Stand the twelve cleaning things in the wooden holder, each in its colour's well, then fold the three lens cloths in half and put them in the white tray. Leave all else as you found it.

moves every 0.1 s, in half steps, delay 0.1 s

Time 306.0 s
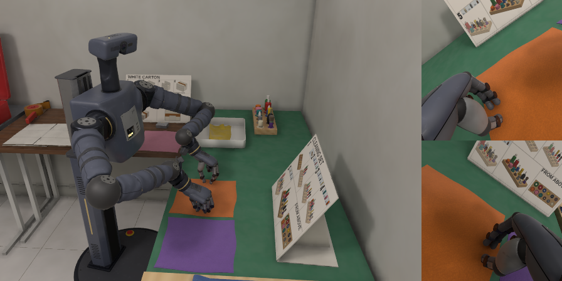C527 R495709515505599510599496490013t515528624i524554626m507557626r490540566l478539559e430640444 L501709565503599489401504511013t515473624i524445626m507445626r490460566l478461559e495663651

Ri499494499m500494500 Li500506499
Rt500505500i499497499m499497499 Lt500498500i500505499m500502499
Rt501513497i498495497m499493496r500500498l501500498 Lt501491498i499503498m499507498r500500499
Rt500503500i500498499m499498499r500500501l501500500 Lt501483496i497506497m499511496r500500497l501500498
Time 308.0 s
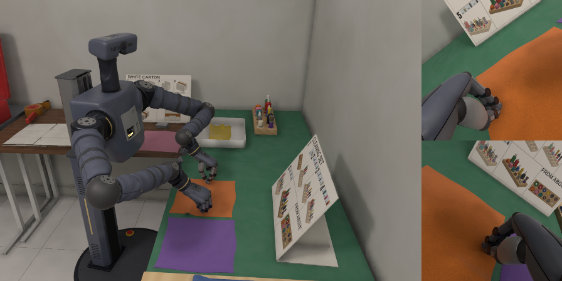C527 R495709515504599510599497490000t515545624i525548625m506550624r490540561l479539556e430640444 L500709565502599489401504511000t516460623i524454624m506458623r490457556l478458551e495663651

Rt501506497i498499499m499499499r500500497l500500498
Rt500500499i499501500m499502501l500500498
Rr499502500l500501499
Rt501503498i499498499m499500500l500501501
R500496500t501499500i500502501m500503501r500501501 L500496500t500489495i498504498m499501498r500500501l500500501
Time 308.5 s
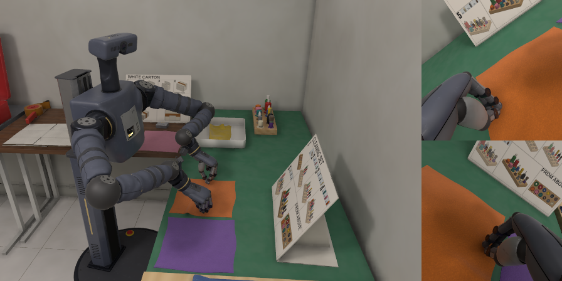C527 R495709515504599510599497490000t515543624i524551626m506552625r490540559l479540553e430640444 L500709565502599489401504511000t516460623i524454624m506458623r490457556l478458551e495663651

R500492500t500485502i502515502m501516502r500500502l501499502 L500490500t499506500i501489502m501484503r500500503l501502504
R500488500t500471501i501525501m501524501r500498504l501498503 L498488501t499525502i500469502m501465503r500502508l501502506
R498488501t499469500i501528499m500524499r500498504l501498503 L498488501t498531502i499465501m501466503r500502505l501502506
R497488499t500479499i499518498m500518499r500499503l500500502 L500490500t499524501i499475499m499479500r500501503l500501504
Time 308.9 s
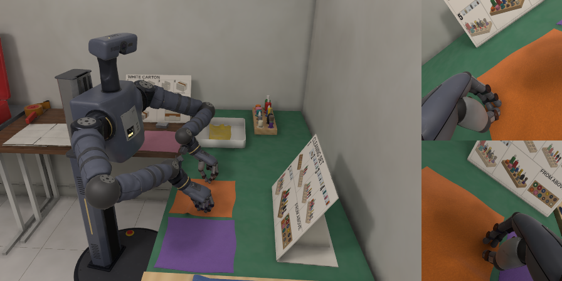C527 R495708515504599510599497490020t515530625i526564627m506566627r490540561l479539555e430639444 L500708565502599489401504511010t516467623i525442626m507442625r490458560l479460555e495663651

R497492499500502500500i498510498r500500502l500500502 L500492500i499488499m499488499r500500502
R500494500m500505500 L499494498500502500500l500500502
R500496500t500499500r500501501 Lr500500502
Ri500501500r500501501l500501501 L498498501r500500502
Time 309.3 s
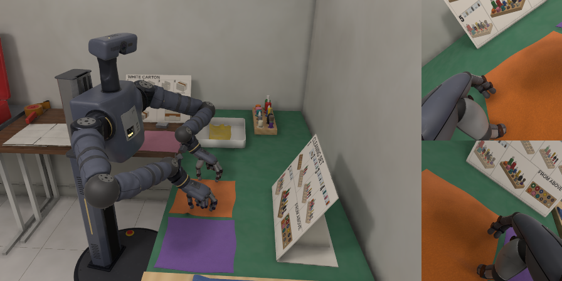C527 R494706515505599510599497489059t515509624i524583625m506584626r490539565l479538558e430638444 L500706564502599489401504511059t515491624i524416626m507417625r490459564l478461559e496662651

R497500499
Rr500500501 Lr500501501
hold
R498500501501502502500
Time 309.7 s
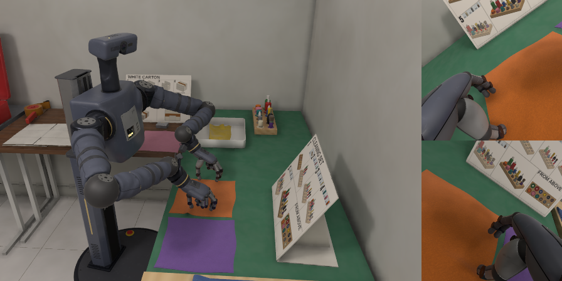C527 R494706515505599510599496489060t515509624i524584625m506584626r490540566l479539559e429638443 L500706565502599489401504512060t515491624i524416626m507416625r490459566l479461560e496662651

hold
R498502501
L497502499
R497502499 L497504499500502500500
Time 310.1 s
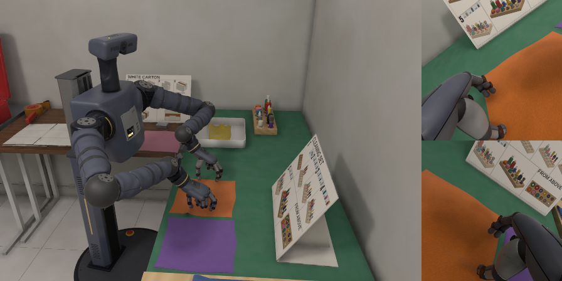C527 R494706515504599510599497488060t515509624i524584625m506584626r490540566l479539559e429638443 L500706565502599489401504512060t515491624i524416626m507416625r490460566l479461560e496662651

R499502498
R499504498 L500502500
R498504501500502500500 L500504500
R498506501 L500506500
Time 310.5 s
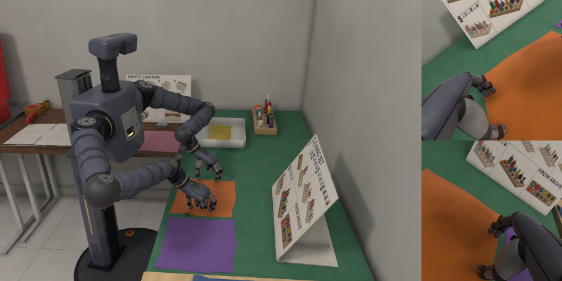C527 R494706515504599510599497488060t515509624i524584625m506584626r490540566l479539559e429639443 L500706565502599489401504512060t515491624i524416626m507416625r490460566l479461560e496662651

R498506501 L500506500
R500508500 L500506500
R500508500 L500508500
R500508500 L500510500
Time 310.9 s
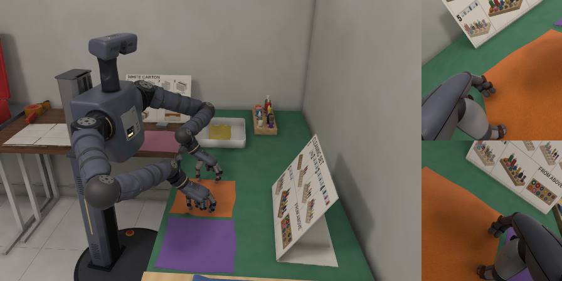C527 R493708515504599510599497487060t515509624i524584625m506584626r490540566l479539559e429640444 L500708564502599489401504512060t515491624i524416626m507416625r490460566l479461560e495663651

R500508500 L500508500
R500506500 L500506500
hold
R500504500
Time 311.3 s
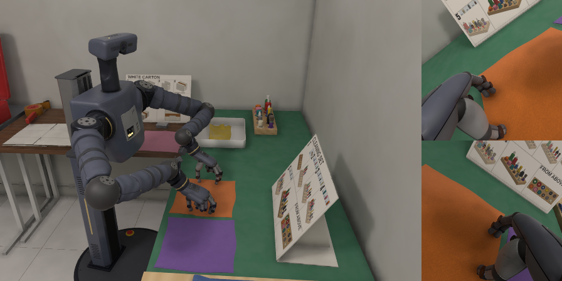C527 R493709515504599510599497487060t515509624i524584625m506584625r490540566l479539559e430640444 L500709564502599489401504512060t515491624i524416626m507416625r490460566l479461560e495663651

L501504502
hold
Lt501500501
Rt500501500i500499500m500499500 Lt501498501m500501500
Rt500505500i500494500m500495500 Lt500495500i500504500m500505500
L500506500t500496500
Ri500495500m500495500 Li500505500m500505500
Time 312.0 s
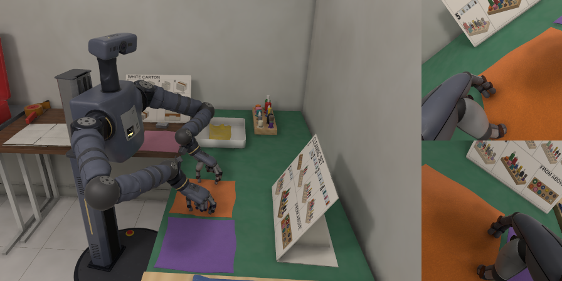C527 R493709515504599510599497487058t515509624i524581625m506583625r490540566l479539559e430640444 L499709565502599489401503513057t515490625i524418626m507418625r490460566l479461560e495663652

Rt500505500i500495500m500495500 Lt500495500i500505500m500505500
Rt500505500i500495500m500495500 Li500505500m500505500
Ri500496500m500495500 L501506502502500499500i500506500m500505500
Rt500505500i500496500m500494500 Li500506500m500505500
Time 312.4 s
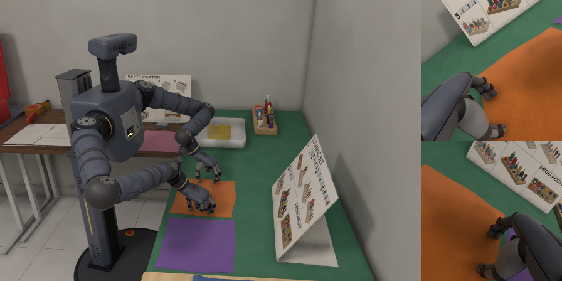C527 R493709515504599510599497488051t515512624i524575625m506580626r490540566l479539559e430640444 L499709564502599489401503513050t515490625i524424626m506425625r490460566l479461560e495663651

Rt500505500i500496500 L503506501t500495500i500506500m500505500
Rt500505500i500496500m500494499 Li500506500m500505500
Rt500505500i500496500m500494499 Lt500494500i500506500m500505500
Rt500505500i500496501m500494500 Li500507500m500505500
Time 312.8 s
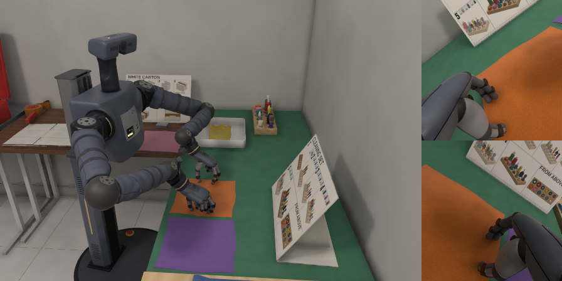C527 R493709515504599510599497488045t515514625i524570625m506578626r490540566l479539559e430640444 L499709565501599489401503513044t515489625i524431626m506430625r490460566l479461560e495663651

Rt500505500i500496500m500495500 Lt500493500i500507500m500505500
Rt500506500i500495500m500495500 Lt500498500i500507500m500505500
Ri500494500m500494500 Li500507500m500505500
Rt500502500i500495500m500495500 Li500507500m500506500
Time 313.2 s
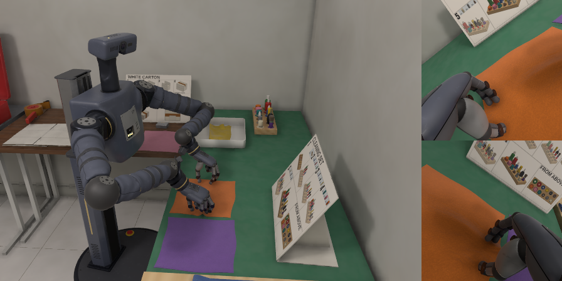C527 R493709515504599510599497488038t515515625i524565625m506572625r490540566l479539559e430640444 L499709565501599489401503513037t515489625i524439626m507436626r490460566l479461560e495663651

Ri500494500m500494500 Li500507500m500506500
Ri500494500 Li499507499m500504499
Ri500494500m500494500 Li499508498m500501499
Ri500494499m500499499 Lt500488499i499504498m499505498
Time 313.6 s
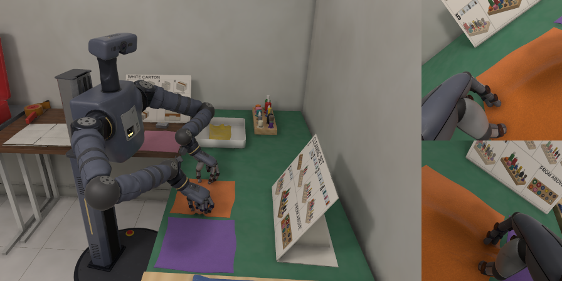C527 R494709515504599510599497488032t515515625i524557626m506568626r490540566l479539559e430640444 L500709565502599489401504512031t515490625i524449626m507439626r490460566l479461560e495663651

Ri500493499 Lt501477497i498507497m499510496r500500498l500500498
Lt502467493i497510495m499514494r500500497l501500497
Ri500495500 Lt502468492i497511495m499512494r500500497
Ri499496500 Lt502479494i497510496m499509497r500500497l501499497
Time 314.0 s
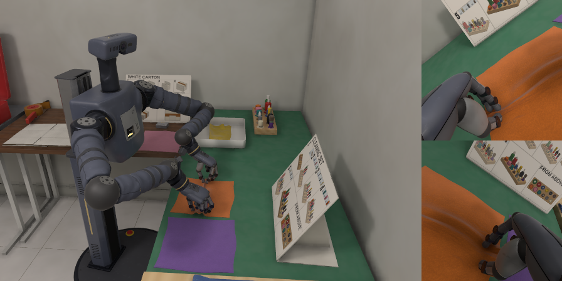C527 R493709515504599510599497488027t515517625i524550625m507568625r490540566l479539559e430640444 L499710565502599489401503513002t516471622i522456623m506451621r490460564l479461557e495664651

Rt501511499i499498499m500497499 Lt502480494m500506499r500500497
Rt501522496i497494497m499491497r500500497l500500498 Lt502480493m500506499r500500497l500500498
Rt503533491i497490495m499486495 Lt503478492i497511494m500507498r500500497l500500498
Rt502529491i497491496m499487496r500500497l501500497 Lt503477492m499507498l500500498
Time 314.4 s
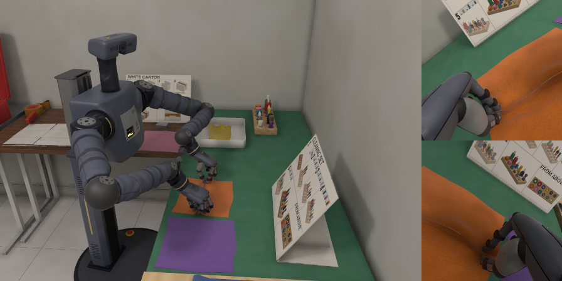C527 R493709515504599510599497487008t516528623i521542623m506562623r490540565l479539558e430640444 L499709565502599489401504513000t515469623i521455624m506456621r490460560l479460555e495663651

Rt502525491i497492496m500491497r500500497 Lm499507497r500499497l500499498
Rt503524491i496493496m500494499r500500497l501501498 Lt502476492i495510495m499508496l500499498
Rt503524491m500495499r500500497l500500498 Lm499509496
Rt503524491i496490495m500494498r500500497l500500498 Lt502476491r499499499l500499499
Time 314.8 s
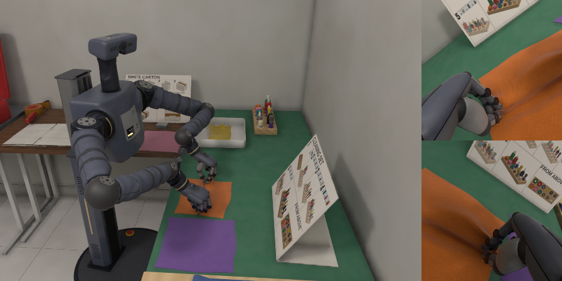C527 R493710515504599510599497488000t515533623i524544624m506553621r490540561l479540555e430641444 L499709565502599489401503513000t516468623i524456624m506457622r491459557l478459552e495663651

Rt503524491m500493498l500500498 Lt502475491l500499499
Rt503524491r500501497l500501498 Lm499509495r499498499
Ri497487494l500501498
Rm499493497
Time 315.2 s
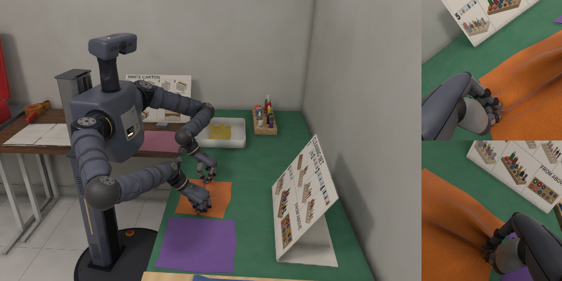C527 R493709515504599510599497488000t515534623i521547624m506552622r490540558l479540553e430641444 L499709565502599489401503513000t516468623i524456624m505457623r490458556l478458551e495663651

Rt503525490r499501499l500501499
Rt503525490l500501499
Rr499502499
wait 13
R499492498 L503494501
R497480499499500498500 L504482499501500502500
